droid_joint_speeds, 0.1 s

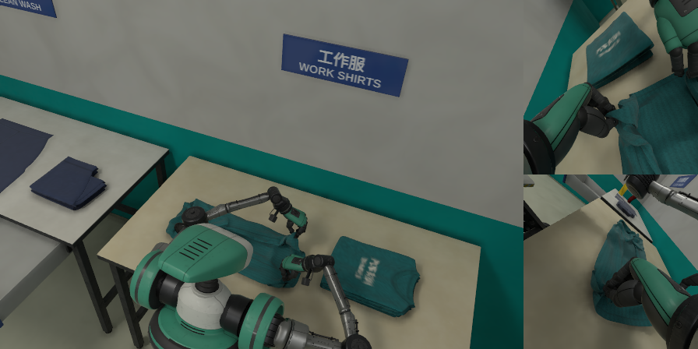R joints 49 69 -31 123 110 -68 -45, 425 -152 847, 0 18 -98, 9 98 18, 0, tips 13 42 124, 21 47 125, 3 51 127, -12 47 121, -28 49 109. L joints 105 6 -78 57 99 -66 -32, 619 -117 892, 4 1 -100, -17 98 0, 0, tips 15 -36 123, 21 -49 125, 5 -44 124, -12 -47 122, -28 -49 109. Torso joints 135. Base. Camera -638 -510 2336, 70 31 -65, 42 -91 2

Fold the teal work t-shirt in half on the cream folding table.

[0.43, -0.30, -0.13, 0.06, -0.27, -0.26, 0.56, 1.00, 0.000, 0.000, 0.000, 0.000, 0.000, 0.000, 0.000, 0.000, 0.000, 0.000, 0.000, 0.000, 0.000, 0.000, 0.000, 0.02, -0.03, 0.03, -0.11, 0.02, -0.05, -0.13, 1.00, 0.000, 0.000, 0.000, 0.000, 0.000, 0.000, 0.000, 0.000, 0.000, 0.000, 0.000, 0.000, 0.000, 0.000, 0.000, 0.000, 0.000, 0.000, 0.00]
